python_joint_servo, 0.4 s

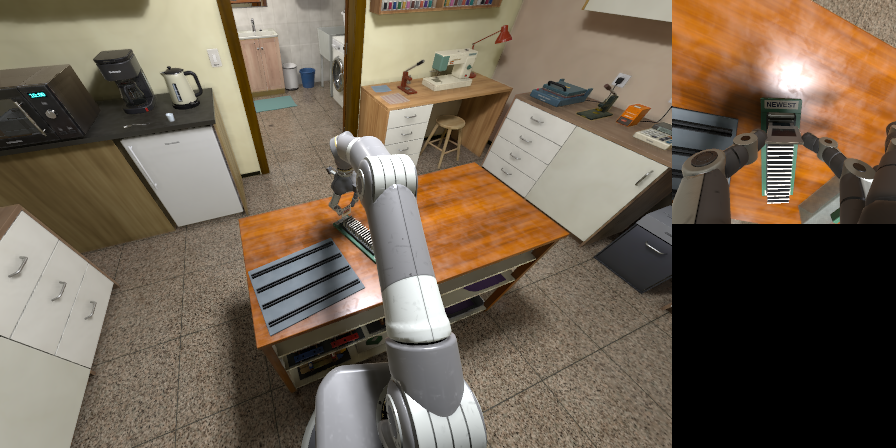R joints -5 56 2 60 -26 74 43, 780 57 121, 3 -5 -100, 58 -82 6, 45, tips 0 -35 176, 30 126 156, 0 34 178, -30 126 155. Torso joints 763. Camera 20 151 832, 68 -5 -73, -7 -100 0
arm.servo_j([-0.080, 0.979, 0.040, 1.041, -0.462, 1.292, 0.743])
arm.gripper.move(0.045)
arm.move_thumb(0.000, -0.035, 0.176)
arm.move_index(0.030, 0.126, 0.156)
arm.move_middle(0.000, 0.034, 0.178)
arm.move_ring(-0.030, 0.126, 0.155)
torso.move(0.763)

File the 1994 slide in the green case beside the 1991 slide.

arm.servo_j([-0.115, 0.969, 0.022, 1.109, -0.482, 1.189, 0.837])
arm.gripper.move(0.031)
arm.move_thumb(0.000, -0.029, 0.175)
arm.move_index(0.030, 0.125, 0.156)
arm.move_middle(0.000, 0.023, 0.175)
